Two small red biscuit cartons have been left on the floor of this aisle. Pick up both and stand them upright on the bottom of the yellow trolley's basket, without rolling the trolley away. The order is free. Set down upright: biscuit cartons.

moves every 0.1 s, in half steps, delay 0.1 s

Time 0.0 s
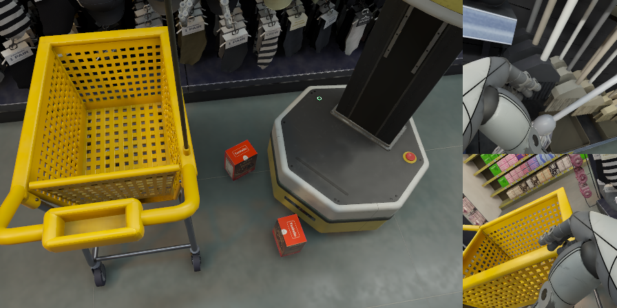C561 R494677452492545411401504511104t509490633i525612635m507613635r489613631e604638523 L618680255418557500493490599104t509510633i525388635m506387635r489387631e696664359

hold
R500502500 L500498500
R500508500504498502500
R500520498507494505500e497506496
R502534498513492506500e495512491
R504548499521488509500e491516491
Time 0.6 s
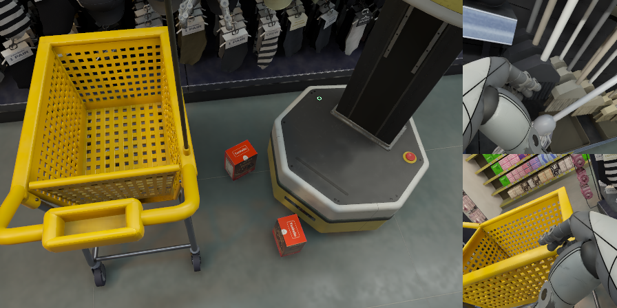C561 R494680451493547412400502509104t509490633i525612635m507613635r489613631e604639523 L618680255418557500493490599104t509510633i525388635m506387635r489387631e696664359

R504562497525484513500e487518488
R507574493528480516500e486522484
R511584491534476516500e484524482
R513592492538472519500e480528479
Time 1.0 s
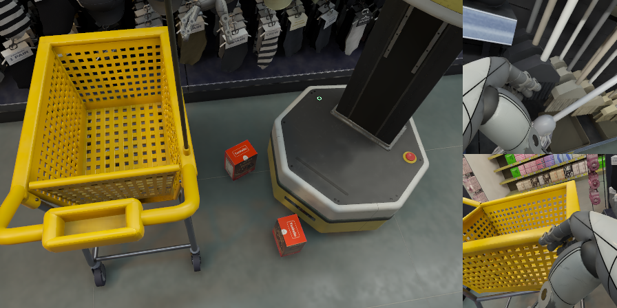C561 R495694451497562421400492497104t509490633i525612635m507613635r489613631e601643520 L618679255418557500493490599104t509510633i525388635m506387635r489387631e696664359

R515600492540466521500e479530477
R520606488541460523500e477532473
R524608487541456525500e477532471
R528610485541452527500e476532469
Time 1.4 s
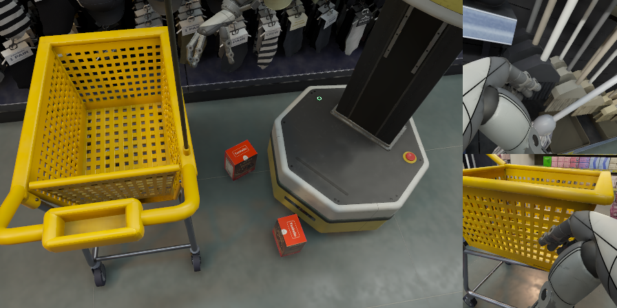C561 R499716449503582442407481468104t509490633i525612635m507613635r489613631e596649515 L618680255418557500493490599104t509510633i525388635m506387635r489387631e696664359

R530608484541448529500e474532467
R532606482539444529500e472532466
R532602482537440529500e472532464
R533596480533438530500e472530464
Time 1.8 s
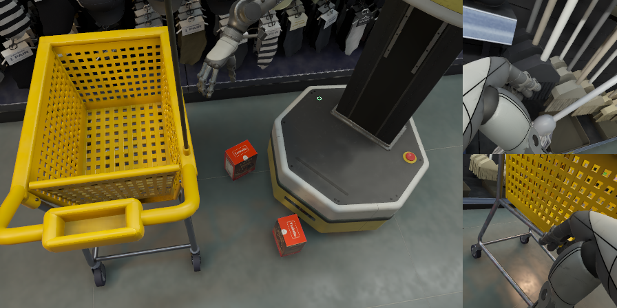C561 R505741447501595470432478430104t509490633i525612635m507613635r489613631e590656509 L618680254418557500493490599104t509510633i525388635m506387635r489387631e696664359

R533588480529438530500e472526466
R533580480527438529500e472524466
R531572480523438529500e474522467
R529564479519442527500e476520467
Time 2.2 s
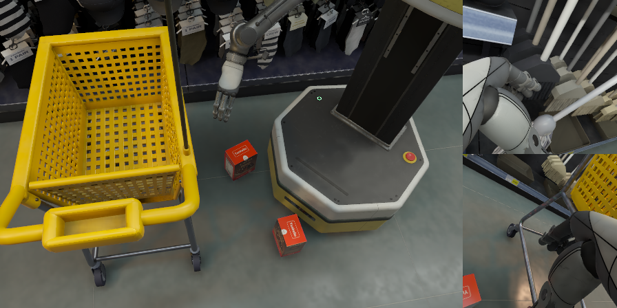C561 R512761443487599488477486404104t509490633i525612635m507613635r489613631e584662501 L618680254418557500493490599104t509510633i525388635m506387635r489387631e696664359

R527556479515444524500e476518469
R525548479511448522500e477516471
R523540481508454519500e481514475
R520534484506460517500e484512480
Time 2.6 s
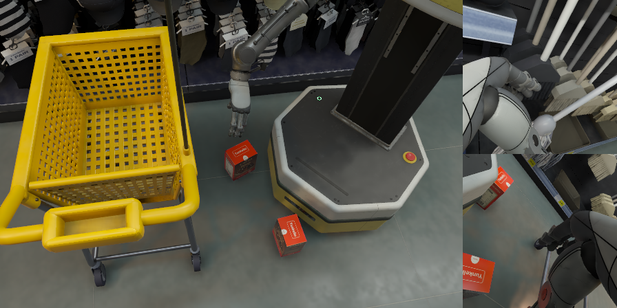C561 R517774439473596491521497402104t509490633i525612635m507613635r489613631e579666494 L618680254418557500493490599104t509510633i525388635m506387635r489387631e696664359

R516526488504466515500e486508482
R513520490503472510500e488506484
R509514491501480508500e491504489
R504508497501490504500
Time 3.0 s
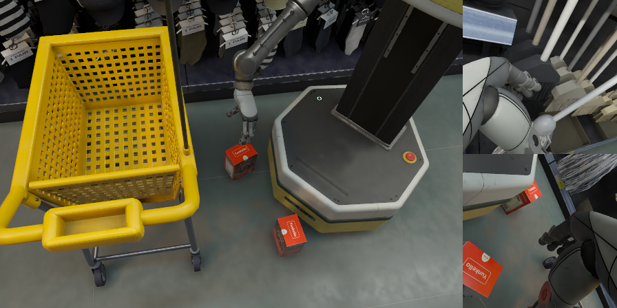C561 R521780435465593486546503411104t509490633i525612635m507613635r489613631e576668490 L618680254418557500493490599104t509510633i525388635m506387635r489387631e696664359

hold
R500500502500500500500
hold
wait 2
R500506500e500506500 L500504502e500506500
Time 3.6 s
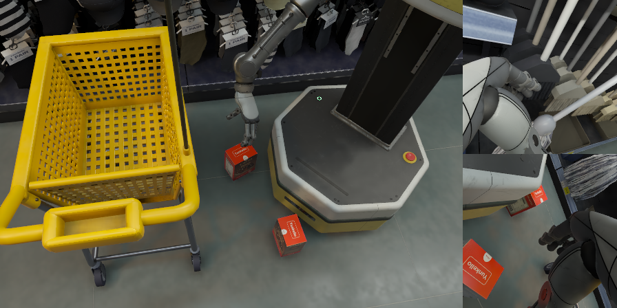C561 R521781435464592484550505414104t509490633i525612635m507613635r489613631e575668490 L618680254418557500493490599104t509510633i525388635m506387635r489387631e696664359

R500518500e500520500 L500518502e500520500
R500532500e500534500 L500532502e500534500
R500544500e496542498 L502544502e500542502
R500552500e493544495 L502550500e498542502
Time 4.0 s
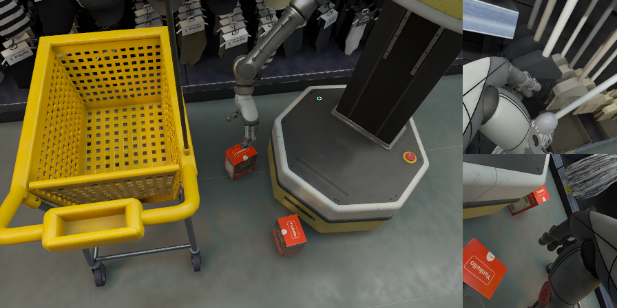C561 R521786435464592484550505414104t509490633i525612635m507613635r489613631e575672489 L618684255418557500493490599104t509510633i525388635m506387635r489387631e696668359

R500546500e496542498 L500544500e500542500
R500540500e500542500 L500540502e500542500
R502540502e500542500 L502538502e500542500
R500540502e500542500 L502538502e500542500
